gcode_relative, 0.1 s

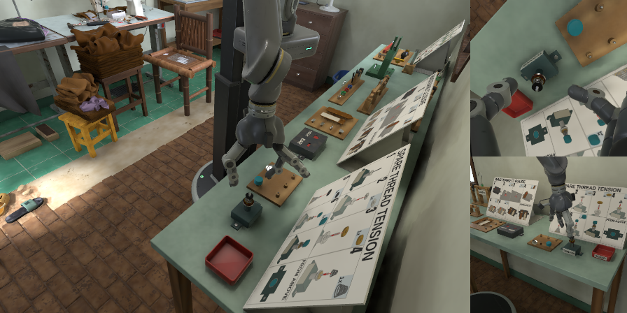R 475 -388 122, 14 -5 -99, 37 93 0, 72, tips 0 -58 176, 30 120 161, 0 38 167, -30 124 157. Camera 825 -748 603, -59 48 -65, 58 81 8

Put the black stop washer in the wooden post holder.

G91 G1 X1.4 Y-3.4 Z-2.2 A-0.3 B-0.8 C-1.9 S54.6
M100 (thumb) 0.0 2.6 -1.0
M100 (middle) 0.0 -3.3 -0.5
